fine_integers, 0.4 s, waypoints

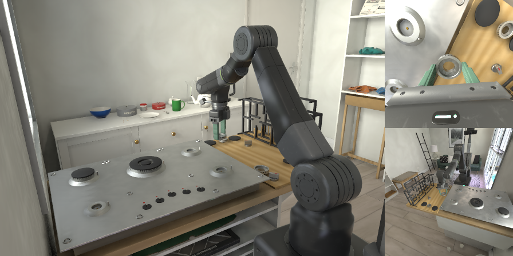R 673 -52 111, 0 0 -100, 58 -82 0, 59. Base. Camera -372 528 519, 88 -38 -30, -40 -91 -4
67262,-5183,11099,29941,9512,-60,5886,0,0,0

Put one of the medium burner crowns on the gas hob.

68585,4326,11003,29977,9528,-36,4675,-15,-10,0
